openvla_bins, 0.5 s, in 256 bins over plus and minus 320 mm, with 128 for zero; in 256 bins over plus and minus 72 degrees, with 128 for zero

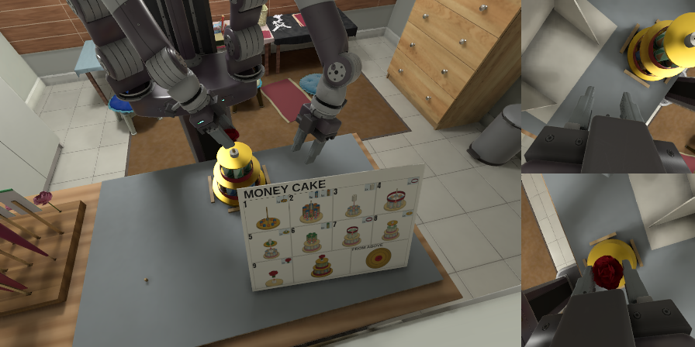R -86 -100 676, 47 52 71, 1 80 -59, 45. L 114 -55 667, -26 72 64, -58 -65 50, 44. Base. Camera 725, -3 -59 -81

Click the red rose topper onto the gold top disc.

127 129 130 128 127 129 122 128 128 128 128 128 128 119 128 128 128
